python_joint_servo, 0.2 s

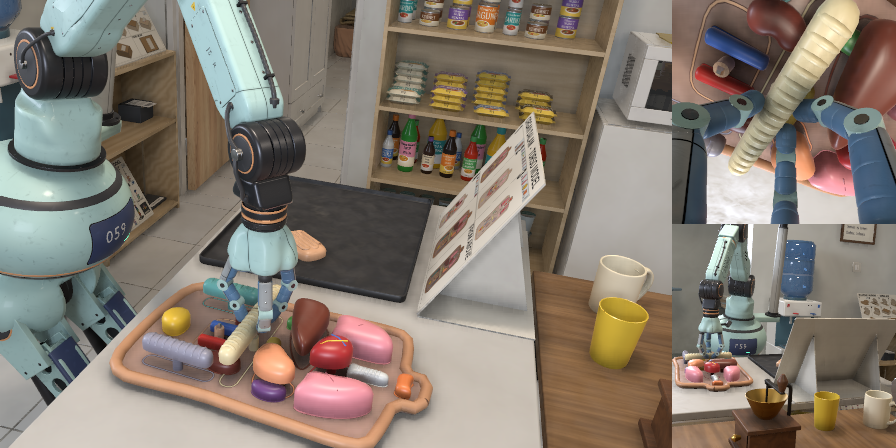R joints 29 35 98 7 39 -30, 432 -253 67, 0 1 -100, 100 -8 -1, 23, tips 0 -26 147, 12 10 144, -13 10 145. Torso joints 255. Base. Camera 677 -970 582, -18 88 -43, 97 24 8
arm.servo_j([0.507, 0.619, 1.714, 0.126, 0.685, -0.520])
arm.gripper.move(0.023)
arm.move_thumb(0.000, -0.026, 0.147)
arm.move_index(0.012, 0.010, 0.144)
arm.move_middle(-0.013, 0.010, 0.145)
torso.move(0.255)
base.move(0.000, 0.000, 0.000)

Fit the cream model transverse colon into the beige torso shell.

arm.servo_j([0.505, 0.639, 1.716, 0.129, 0.662, -0.522])
arm.gripper.move(0.008)
arm.move_thumb(0.000, -0.019, 0.144)
arm.move_index(0.009, 0.005, 0.142)
arm.move_middle(-0.010, 0.006, 0.143)
